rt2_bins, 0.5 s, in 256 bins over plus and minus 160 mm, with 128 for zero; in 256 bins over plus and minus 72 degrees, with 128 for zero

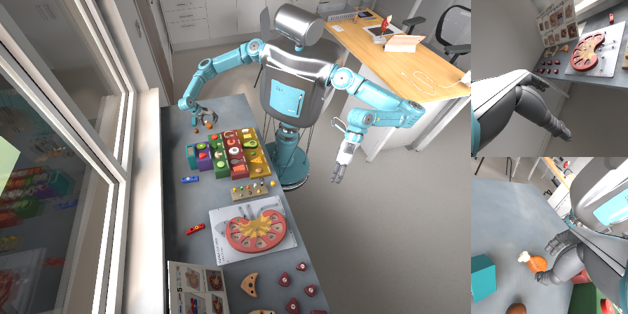R 406 -364 45, -1 1 -100, -87 50 1, 50, tips 15 14 124, 24 79 125, 6 79 126. L 459 406 243, 0 0 -100, -96 -26 0, 96, tips 15 12 123, 21 -106 124, 4 -106 125. Base. Camera 1118 420 1032, -47 -39 -79, -60 80 -4

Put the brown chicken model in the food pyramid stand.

0 128 127 120 128 128 128 150 128 132 128 128 124 128 128 124 128 128 128 128 128 128 128 0 128 128 128 128 128 128 128 128 128 128 128 128
